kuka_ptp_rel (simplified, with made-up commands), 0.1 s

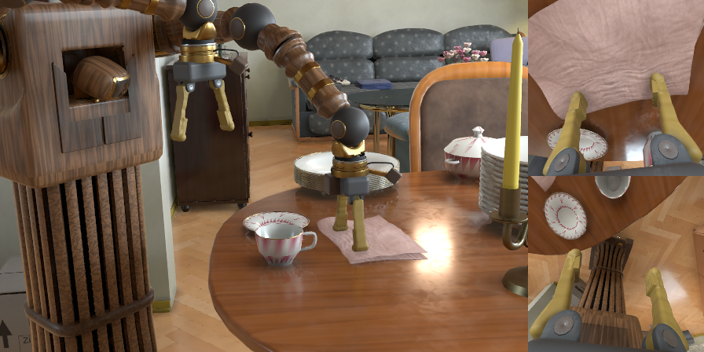R joints 114 7 73 92 113 76 -102, 430 27 235, 0 0 -100, 0 -100 0, 100. L joints 99 -2 -1 50 2 -48 56, 604 227 15, 0 0 -100, 83 -56 0, 100. Torso joints 399. Camera 1317 -727 450, -68 69 -26, 72 69 -4

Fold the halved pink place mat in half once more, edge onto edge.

; hold
